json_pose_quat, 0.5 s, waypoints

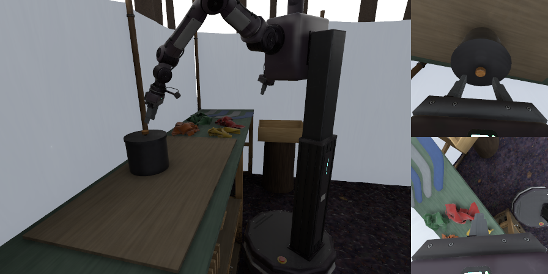R 438 -296 1066, 31 0 -95, -95 -1 -31, 0. L 364 636 1052, 28 26 -93, -69 73 0, 60. Base. Camera -555 1063 1266, 74 -60 -30, -64 -77 -4
{"right": {"position": [0.438, -0.296, 1.066], "rotation": [0.111, -0.701, 0.696, -0.110], "gripper": 0.000}, "left": {"position": [0.364, 0.636, 1.052], "rotation": [0.180, -0.362, 0.912, 0.071], "gripper": 0.060}, "base": [0.000, 0.000, 0.000]}

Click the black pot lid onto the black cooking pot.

{"right": {"position": [0.438, -0.296, 1.065]}, "left": {"position": [0.323, 0.580, 1.094], "rotation": [0.178, -0.362, 0.912, 0.070]}}
